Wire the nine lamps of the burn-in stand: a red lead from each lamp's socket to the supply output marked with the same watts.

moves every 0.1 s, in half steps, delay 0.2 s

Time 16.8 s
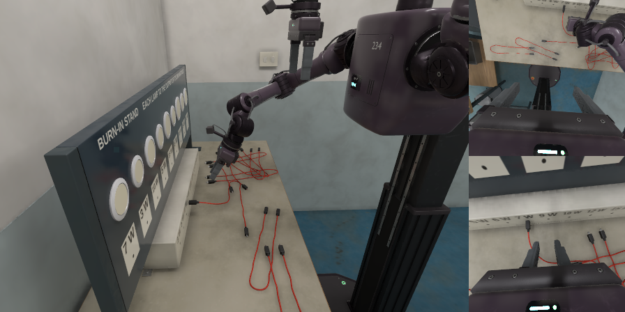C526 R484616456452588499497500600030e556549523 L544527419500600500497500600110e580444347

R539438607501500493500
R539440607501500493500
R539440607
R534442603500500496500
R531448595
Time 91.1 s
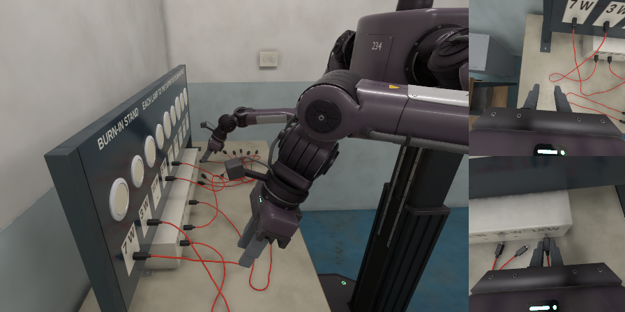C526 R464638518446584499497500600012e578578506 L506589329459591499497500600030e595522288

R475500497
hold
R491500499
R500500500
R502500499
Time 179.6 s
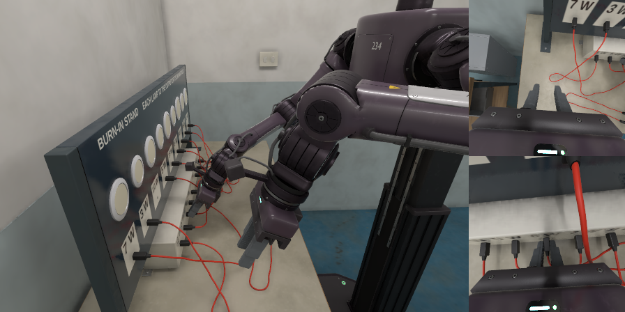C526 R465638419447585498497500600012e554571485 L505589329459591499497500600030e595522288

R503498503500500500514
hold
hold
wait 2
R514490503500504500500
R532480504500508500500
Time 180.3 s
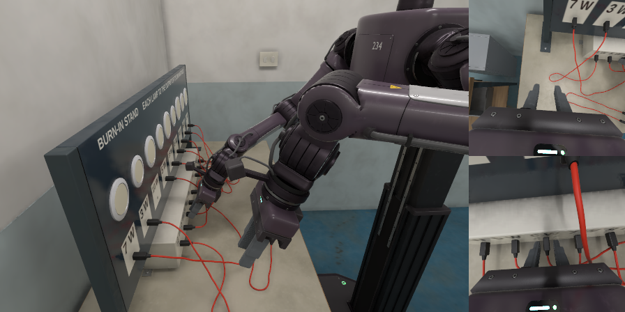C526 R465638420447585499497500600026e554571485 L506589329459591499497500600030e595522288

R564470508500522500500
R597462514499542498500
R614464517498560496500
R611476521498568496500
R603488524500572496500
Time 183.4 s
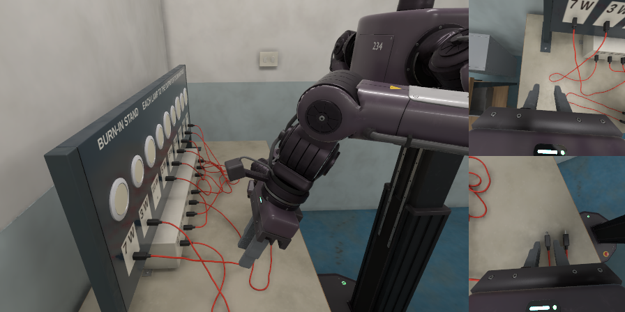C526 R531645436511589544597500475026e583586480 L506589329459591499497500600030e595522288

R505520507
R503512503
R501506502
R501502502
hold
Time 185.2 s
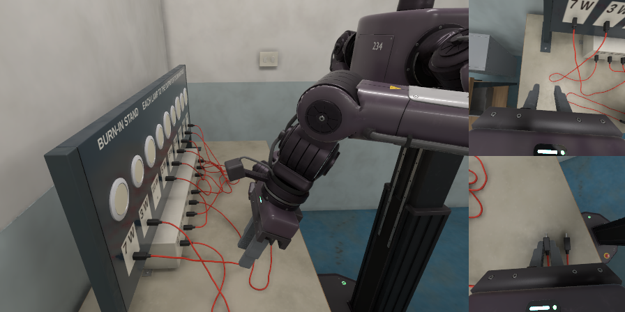C526 R530640439506589545599500487012e584586485 L506589329459591499497500600030e595522288

R459436541502430499500e505490548
R452446546503428501500e511490547
R448452548501428502500e516488549
R438456550500428500500
R433462552500428500500
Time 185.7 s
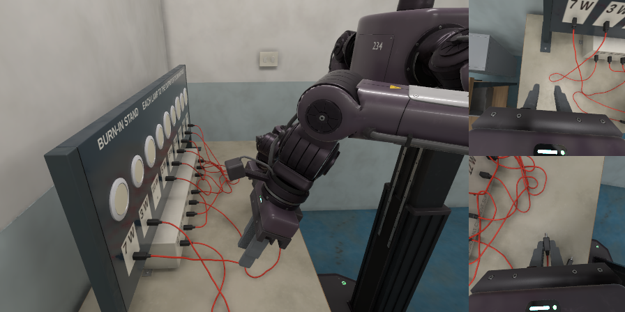C526 R519624448479589541590501545012e586583499 L506589329459591499497500600030e595522288

R424466551500428500500
R414468553501428502500
R410476553501434502500
R408486549501442502500
R404498545501448502500
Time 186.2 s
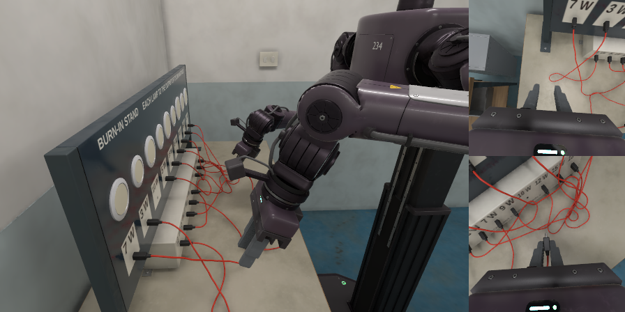C526 R498614462458589518541500591012e594585497 L506589329459591499497500600030e595522288

R405512538500456500500
R416536522500468500500e430484508
R434558508501478502500
R460572502501488502500
R484576494
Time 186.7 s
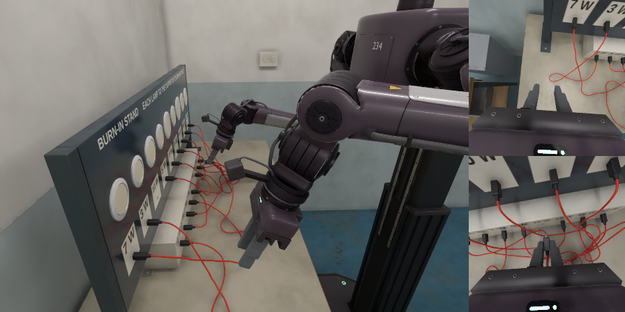C526 R471621471454589500499500600012e580583493 L505589329459591499497500600030e595522288

R499566492
R501550493
R503532497
R504518498
hold
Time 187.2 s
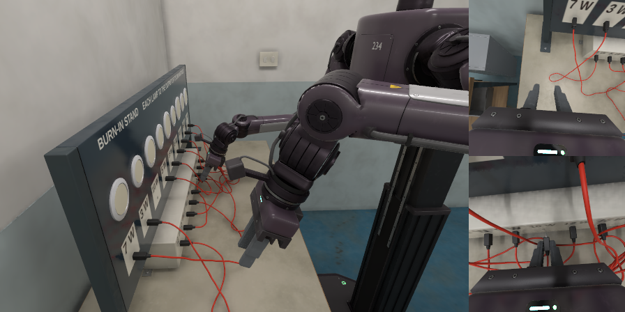C526 R469637470454589499497500600012e579581498 L506589329459591499497500600030e595522288

R503504501
hold
hold
hold
hold
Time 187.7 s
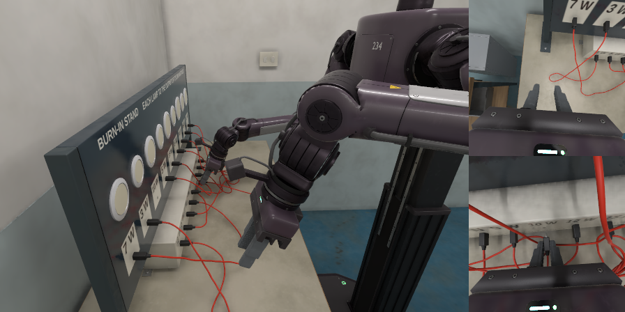C526 R469638470454589499498500600012e579581498 L506589329459591499497500600030e595522288

hold
hold
R500500500
hold
hold
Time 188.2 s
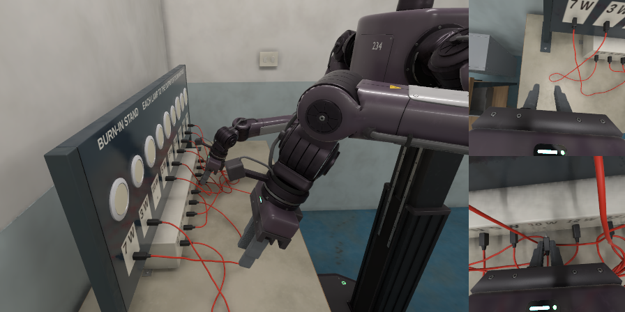C526 R469638469454589499498500600012e579581498 L506589329459591499497500600030e595522288

hold
hold
hold
hold
hold
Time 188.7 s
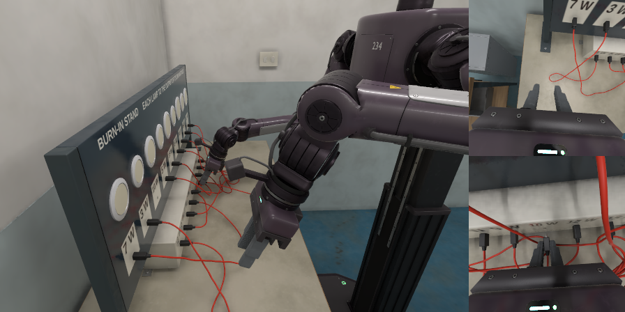C526 R469638469454589499498500600012e578581498 L506589329459591499497500600030e595522288

hold
hold
hold
hold
R502500499499498498500
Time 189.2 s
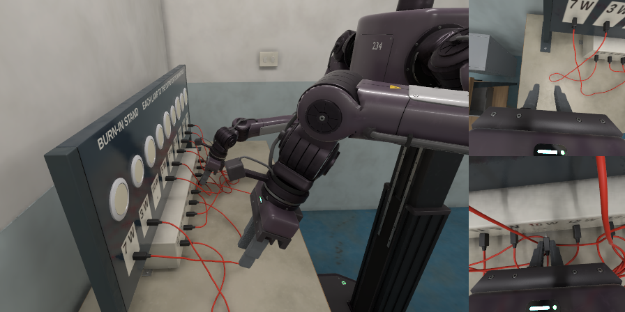C526 R469638469454589499498500600012e578581498 L506589329459591499497500600030e595522288

R501502497
R490500498499500498500
R480500500
R477498501
R477498501
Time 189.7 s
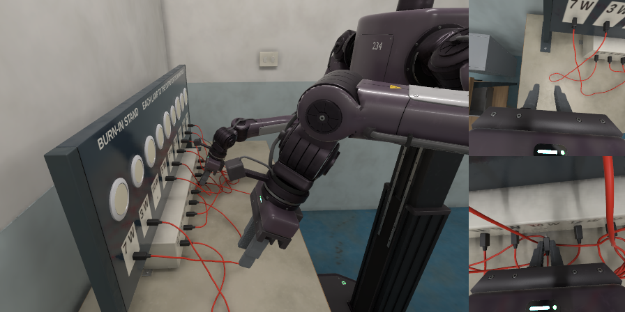C526 R466639469455589498497500600012e576581496 L506589329459591499497500600030e595522288

R474500500
R472500501
R474500500
R481500501
R490500502
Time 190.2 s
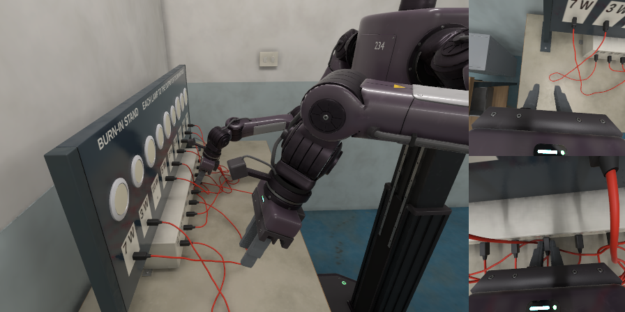C526 R464638469457590499497500600012e571579494 L506589329459591499497500600030e594522288

R498500501
R501500502
R500500500
hold
hold
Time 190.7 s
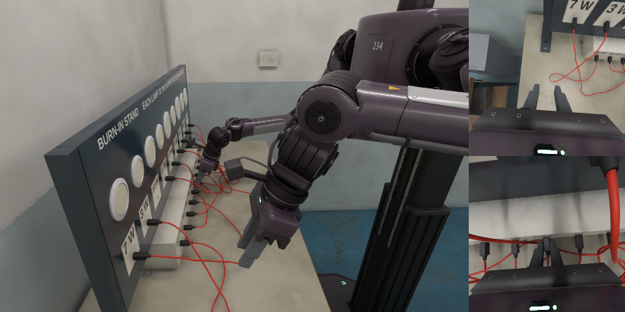C526 R464639469456590499497500600012e573580495 L505589329459591499497500600030e595522288

hold
hold
hold
hold
hold
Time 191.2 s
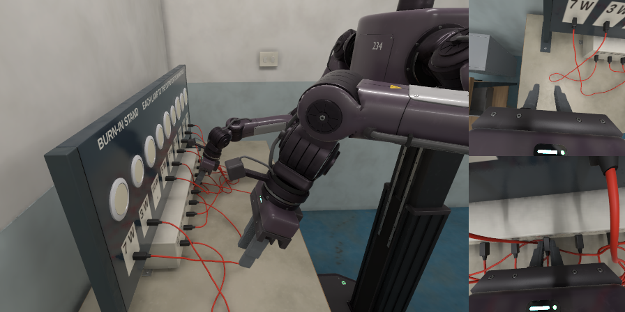C526 R464639469456590499497500600012e573580495 L506589329459591499497500600030e595522288

hold
hold
hold
hold
hold
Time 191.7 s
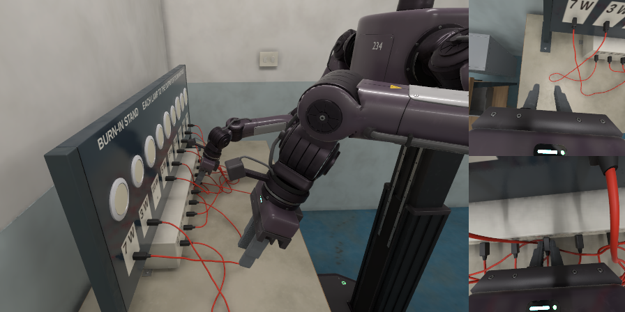C526 R464639469456590499497500600012e573580495 L506589329459591499497500600030e595522288

hold
hold
hold
hold
hold
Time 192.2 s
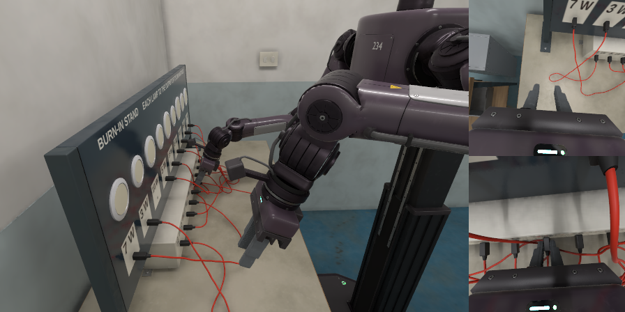C526 R464639469456590499497500600012e573580495 L506589329459591499497500600030e595522288

hold
hold
hold
hold
hold
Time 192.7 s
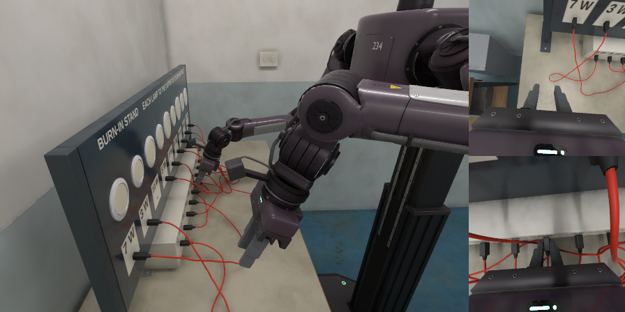C526 R464639469456590499497500600012e573580495 L506589329459591499497500600030e595522288

hold
hold
hold
hold
hold
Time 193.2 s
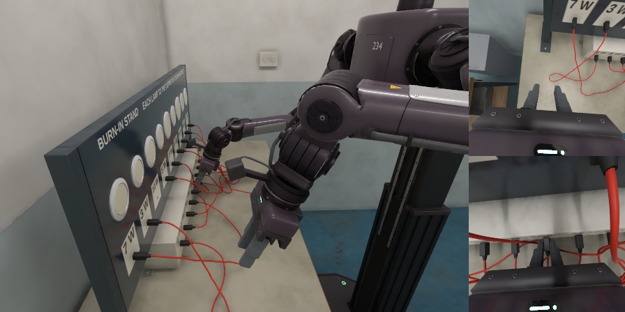C526 R464639469456590499497500600012e573580495 L506589329459591499497500600030e595522288

hold
hold
hold
hold
hold
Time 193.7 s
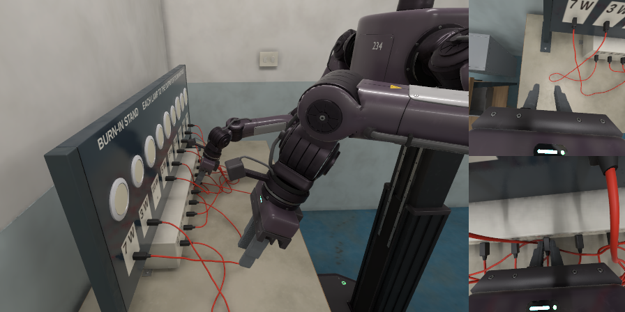C526 R464639469456590499497500600012e573580495 L506589329459591499497500600030e595522288

hold
hold
hold
hold
hold
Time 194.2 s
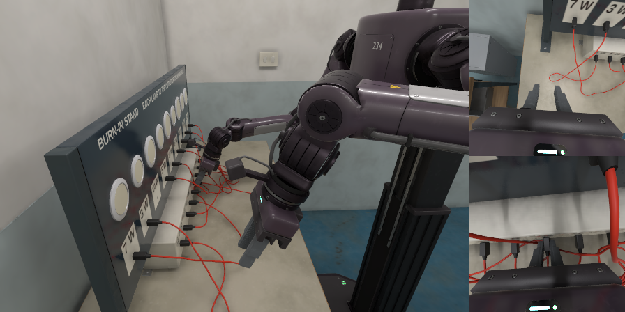C526 R464639469456590499497500600012e573580495 L506589329459591499497500600030e595522288

hold
hold
hold
hold
hold
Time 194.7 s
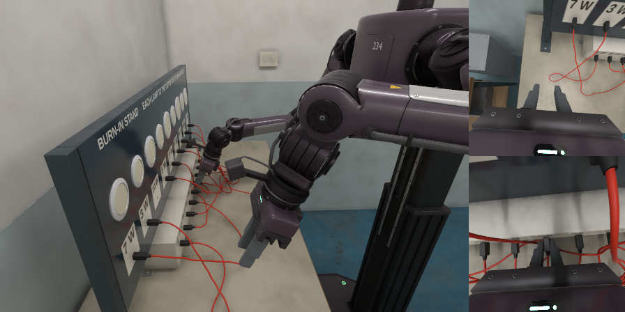C526 R464639469456590499497500600012e573580495 L506589329459591499497500600030e595522288

hold
hold
hold
hold
hold
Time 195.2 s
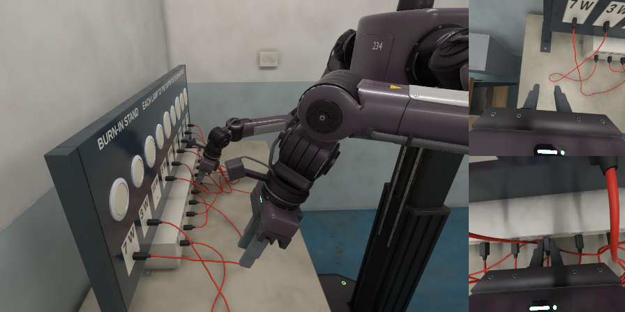C526 R464639469456590499497500600012e573580495 L506589329459591499497500600030e595522288

hold
hold
hold
hold
hold
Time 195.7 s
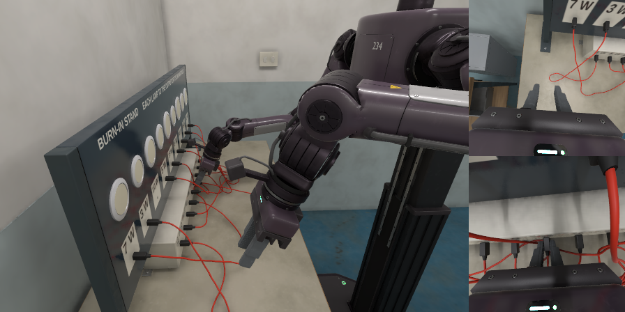C526 R464639469456590499497500600012e573580495 L506589329459591499497500600030e595522288

hold
hold
hold
hold
hold
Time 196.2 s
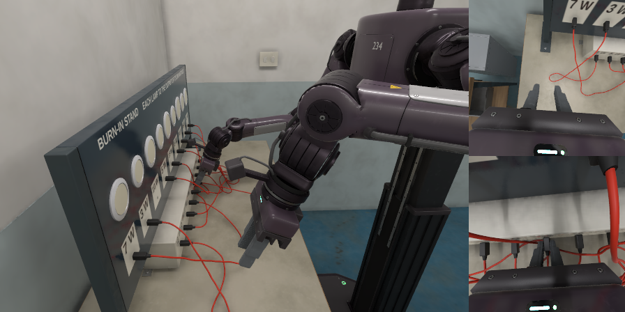C526 R464639469456590499497500600012e573580495 L506589329459591499497500600030e595522288

hold
R501498502500500500500
hold
hold
hold
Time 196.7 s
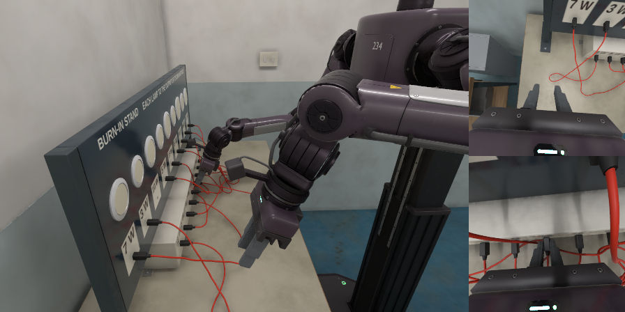C526 R464639469456590499497500600012e573580495 L506589329459591499497500600030e595522288

R503498501500500500500
hold
hold
hold
R503498501500500500514
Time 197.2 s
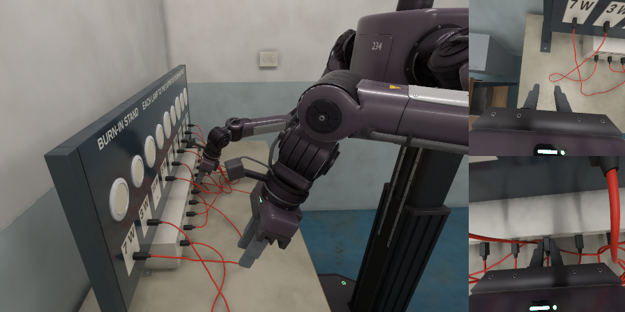C526 R464639469456590499497500600012e573580495 L505589329459591499497500600030e595522288

hold
hold
hold
hold
R512482502
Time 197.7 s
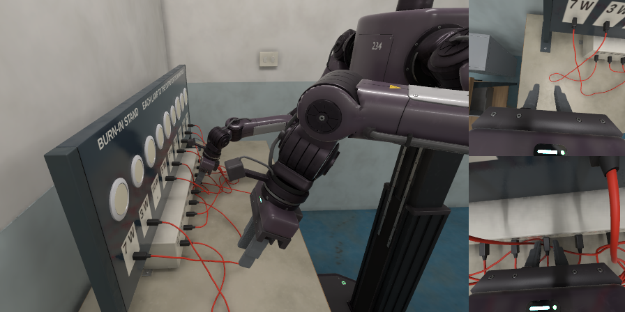C526 R464638469456590499497500600026e573580495 L506589329459591499497500600030e595522288

R523458499
R548438495
R575428492
R596436490500504500500
R609452485
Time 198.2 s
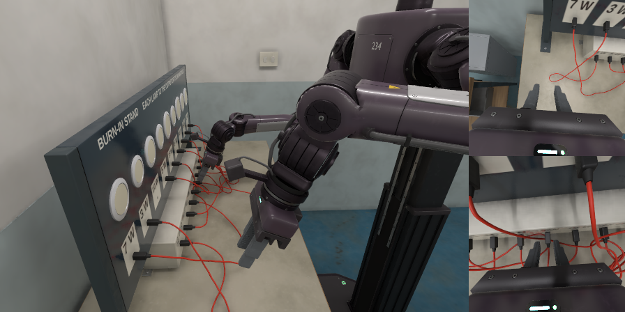C526 R471628468456590499497500600026e582584493 L505589329459591499497500600030e595522288

R615472480499504498500
R617486479499504498500
R617498479501504497500
R617508479501504497500
R616516477499504498500
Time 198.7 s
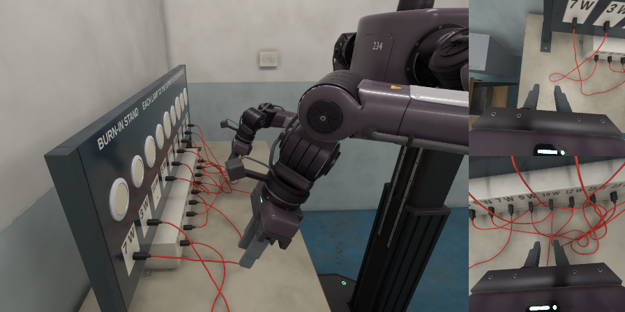C526 R504619462456590501501500600026e608586494 L506589329459591499497500600030e595522288

R615524475499504498500
R597526479
R572524485
R557522487497502499500
R557524487
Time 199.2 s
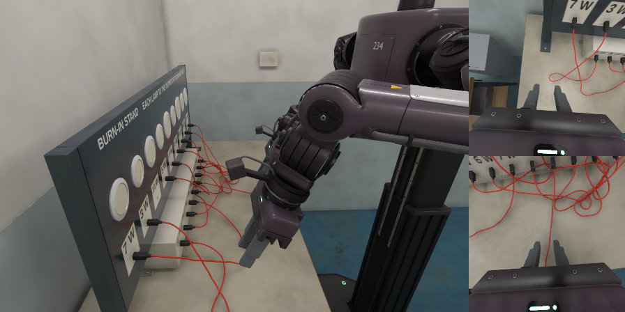C526 R530624456457590502504499600026e609568526 L506589329459591499497500600030e595522288

R554526488
R548528491499500498500e437468520
R548530491e445484504
R549530492e444490495
R540530496500500500500
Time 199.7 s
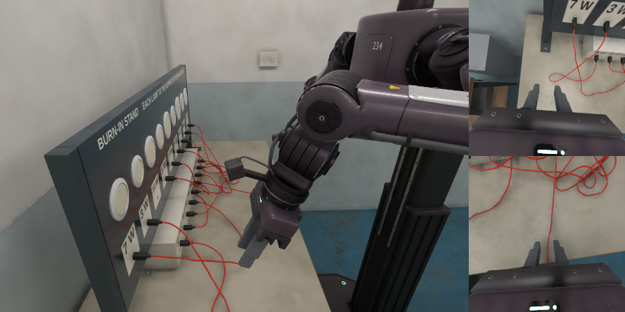C526 R544631453458591502505500600026e590556535 L506589329459591499497500600030e595522288

R532530498
R521522498
R512514502
hold
hold
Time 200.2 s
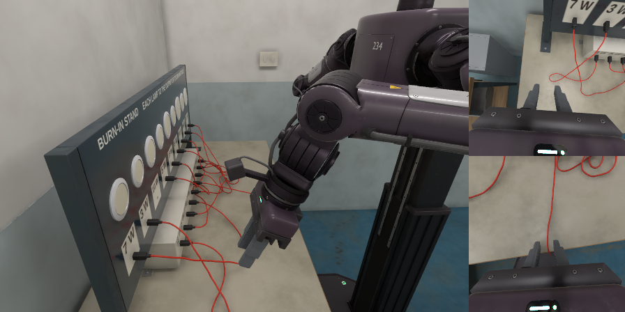C526 R550638452458591502505500600026e581556533 L505589329459591499497500600030e595522288

hold
R504500500
hold
R504504498501500497500
R504512498501500493500
R504522500500500489500
